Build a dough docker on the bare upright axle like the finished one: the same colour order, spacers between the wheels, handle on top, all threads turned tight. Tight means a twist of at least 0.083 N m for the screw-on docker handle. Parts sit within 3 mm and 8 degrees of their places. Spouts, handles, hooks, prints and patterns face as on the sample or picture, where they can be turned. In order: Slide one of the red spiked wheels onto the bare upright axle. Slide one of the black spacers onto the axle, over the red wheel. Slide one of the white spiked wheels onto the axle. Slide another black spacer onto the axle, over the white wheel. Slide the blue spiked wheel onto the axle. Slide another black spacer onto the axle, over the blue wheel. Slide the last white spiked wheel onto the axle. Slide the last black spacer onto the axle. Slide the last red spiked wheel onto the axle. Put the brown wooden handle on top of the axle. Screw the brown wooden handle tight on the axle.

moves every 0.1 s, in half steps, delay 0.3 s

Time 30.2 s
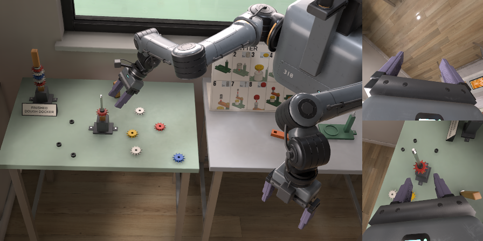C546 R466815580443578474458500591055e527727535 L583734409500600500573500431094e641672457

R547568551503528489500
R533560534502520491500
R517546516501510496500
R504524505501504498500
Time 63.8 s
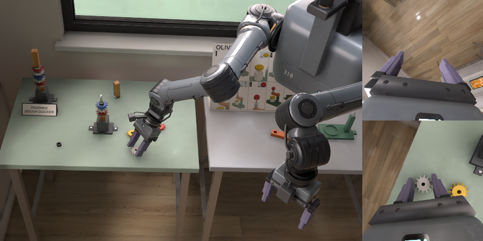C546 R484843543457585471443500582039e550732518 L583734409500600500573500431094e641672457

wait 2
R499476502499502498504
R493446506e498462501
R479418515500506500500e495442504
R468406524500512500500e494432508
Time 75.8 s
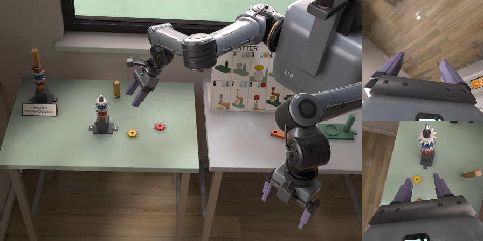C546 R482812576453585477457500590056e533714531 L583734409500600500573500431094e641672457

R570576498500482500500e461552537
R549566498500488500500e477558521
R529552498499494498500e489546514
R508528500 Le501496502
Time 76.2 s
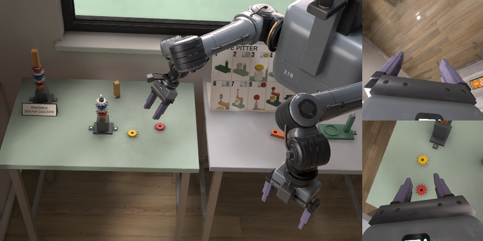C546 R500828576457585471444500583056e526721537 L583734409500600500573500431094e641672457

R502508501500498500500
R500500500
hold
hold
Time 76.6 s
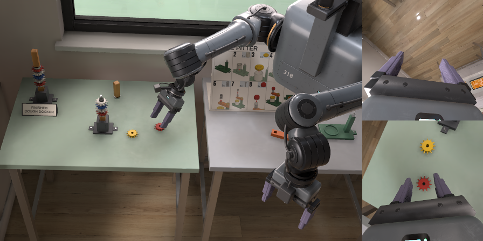C546 R505837576458585469440500580056e522731540 L583734409500600500573500431094e641673457

hold
hold
R498500501
hold
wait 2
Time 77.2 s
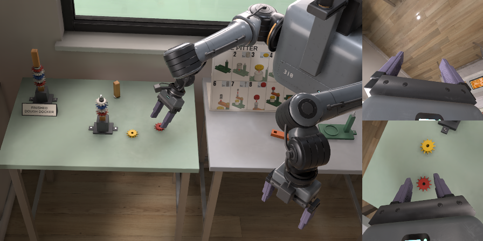C546 R506837576458585469440500580056e522731540 L583734409500600500573500431094e641672457

R502518499500502500500
R502534499
R504530499500502500500
R500518500
hold
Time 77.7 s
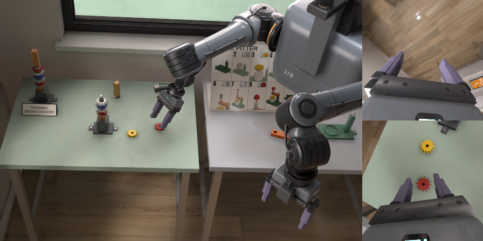C546 R505839576458585469440500580056e522732540 L583734409500600500573500431094e641672457

R500502500
hold
R500500500500500500472
R500500500
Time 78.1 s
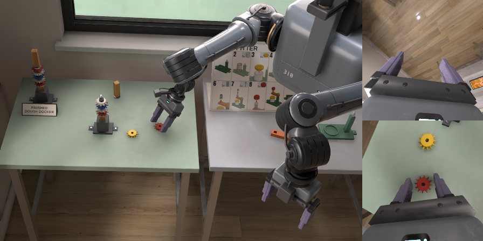C546 R505843575458585469441500581056e523735540 L583734409500600500573500431094e641672457

hold
hold
hold
hold
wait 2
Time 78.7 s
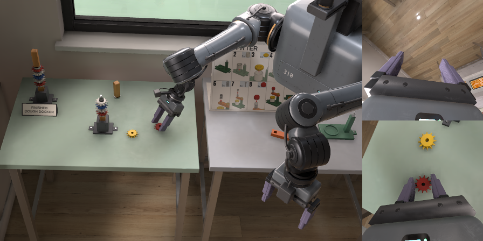C546 R506843575458585469441500581034e523735540 L583734409500600500573500431094e641672457

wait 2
R500476500500500500504
R498446501
R487420498500502500500e498428499
R476406497e498392509
R459406496500506500500e513388502
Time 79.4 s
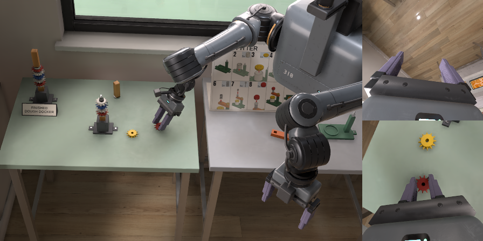C546 R506841576458585469441500581032e523734540 L583734409500600500573500431094e641672457

R440416495499510498500
R425430493499514498500e546450465
R412440493500516500500e543472464
R407448490501516502500e534476475
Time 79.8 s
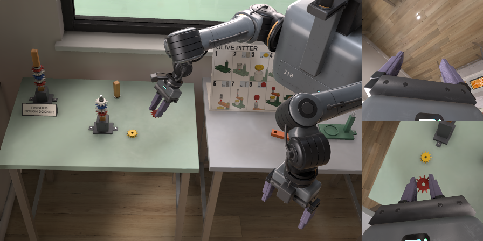C546 R500822575457585470443500582032e524714540 L583734409500600500573500431094e641672457

R405450491501516502500
R406450493501518502500
R406450493500518500500
R404454493500518500500
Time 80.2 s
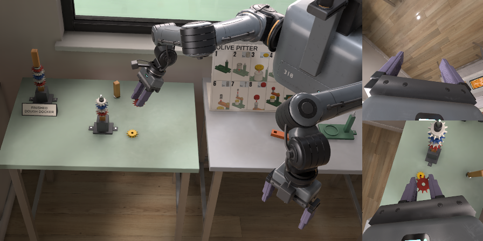C546 R482808573454585475453501588032e532705534 L583734409500600500573500431094e641672457

R408464494502516501500
R431486494501512502500
R457508494500508500500
R480512498500504500500
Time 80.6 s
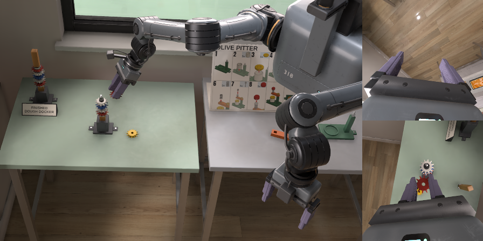C546 R461798572452586481465501594032e534701534 L583734409500600500573500431094e641672457

R496504499
hold
hold
hold
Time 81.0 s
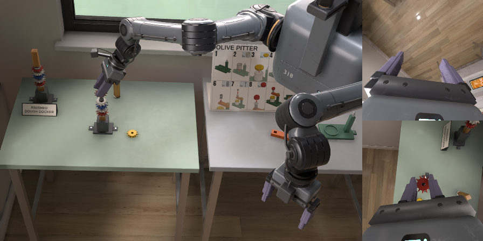C546 R450797571450586485471500596032e532703535 L583734409500600500573500431094e641672457

R500500500
R500504500
R500512500
R500518500
R500520500
R500518500
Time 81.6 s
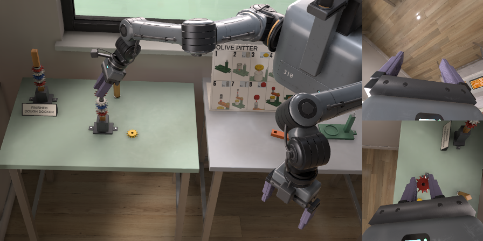C546 R450797571450585485471500596032e532703535 L583734409500600500573500431094e641672457

R500516500
R500512500e497500503
hold
hold
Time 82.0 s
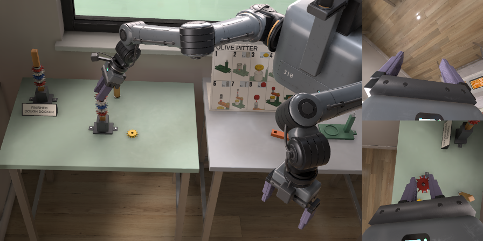C546 R450802571450585485471500596032e531706535 L583734409500600500573500431094e641672457

hold
R500500500500500500515
hold
hold
hold
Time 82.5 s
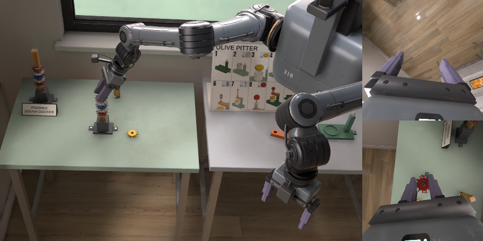C546 R450803571450585485471500596032e530706536 L583734409500600500573500431094e641672457

hold
hold
R502490506499498498500
R505472517501496496500
R508468541505494488500
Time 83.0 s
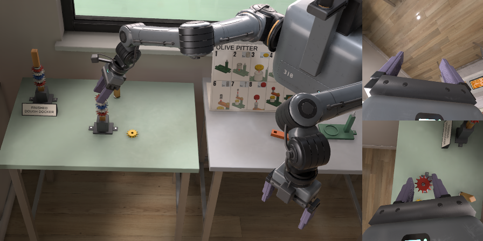C546 R450803571450585485471500596047e530706536 L583734409500600500573500431094e641672457

R514480569508488477500
R521494590510484472492
R523506596512484471500
R524516595514484471500
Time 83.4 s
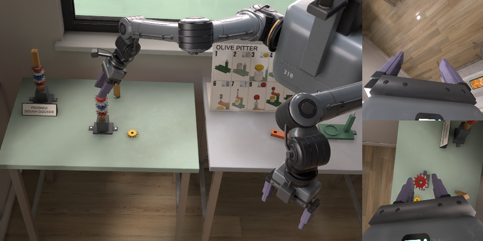C546 R451798575454588485468500595047e529703539 L583734409500600500573500431094e641672457

R523516596514484471500e456514568
R521524596515484473500e460504575
R519540590513486475500e464516569
R518560574512488478500
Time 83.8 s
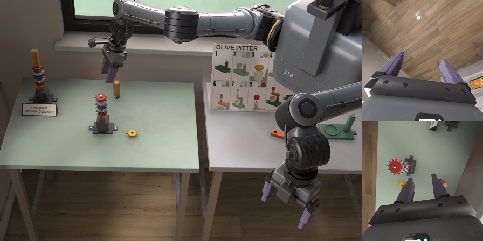C546 R456799595476597489457500590039e518705552 L583734409500600500573500431094e641672457

R514580552510492484500
R507582529506494492500
R503566511
R501540502
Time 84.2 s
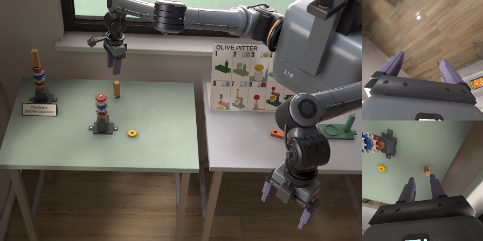C546 R460808615496600497448500585039e510710567 L583734409500600500573500431094e641672457

hold
R499502498
hold
hold
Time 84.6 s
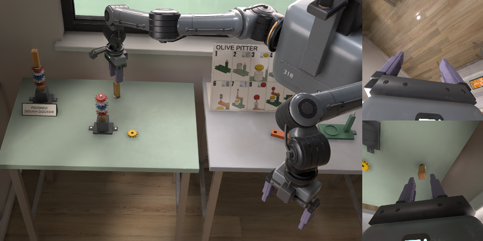C546 R461822619500600500445500584039e507720570 L583734409500600500573500431094e641672457

R499514498500498500500
R499528498
R502534499500498500500
R500532500500498500500
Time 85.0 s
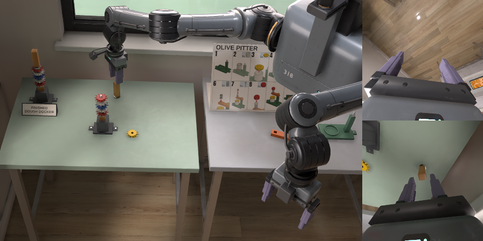C546 R461823618500600500445500584039e507720570 L583734409500600500573500431094e641672457

R498524501
R500516500
hold
R500502500
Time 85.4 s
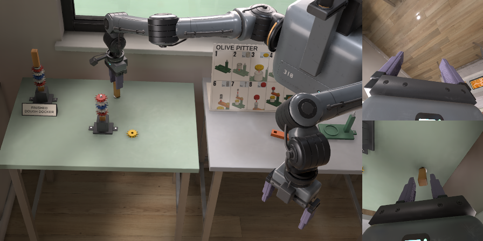C546 R461830618500600500444500583039e506725571 L583734409500600500573500431094e641672457

R500500500500500500478
hold
hold
hold
hold
